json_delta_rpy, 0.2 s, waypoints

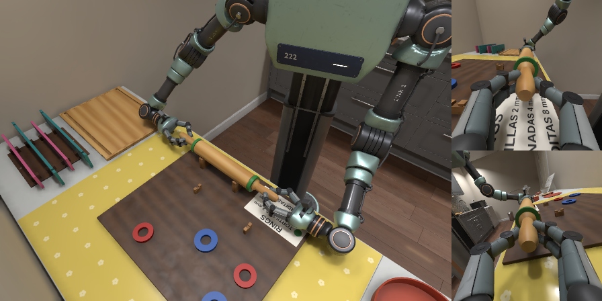R 242 -396 70, 32 95 0, 93 -31 -22, 17, tips 0 -17 144, 12 17 146, -12 17 146. L 366 -23 72, -31 -95 0, -95 31 -1, 17, tips 0 18 144, 12 -17 146, -12 -17 146. Base. Camera 860 47 767, -63 -29 -72, -40 91 -1

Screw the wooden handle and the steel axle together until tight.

{"right": {"position": {"x": 0.0, "y": -0.7, "z": -0.3}, "rotation": {"roll": 0.6, "pitch": 1.5, "yaw": 0.0}, "grip": 0.02, "thumb": {"thumb_x": 0.0, "thumb_y": 26.8, "thumb_z": -14.8}, "index": {"index_x": 0.0, "index_y": -20.3, "index_z": -8.4}, "middle": {"middle_x": 0.0, "middle_y": -21.4, "middle_z": -9.4}}, "left": {"position": {"x": 0.3, "y": 0.8, "z": 0.4}, "rotation": {"roll": -0.6, "pitch": -1.7, "yaw": 0.0}, "grip": 0.02, "thumb": {"thumb_x": 0.0, "thumb_y": -27.7, "thumb_z": -14.8}, "index": {"index_x": 0.0, "index_y": 21.9, "index_z": -9.0}, "middle": {"middle_x": 0.0, "middle_y": 22.7, "middle_z": -10.0}}, "base": {"forward": 0.0, "left": 0.1, "turn_left": 0.0}}
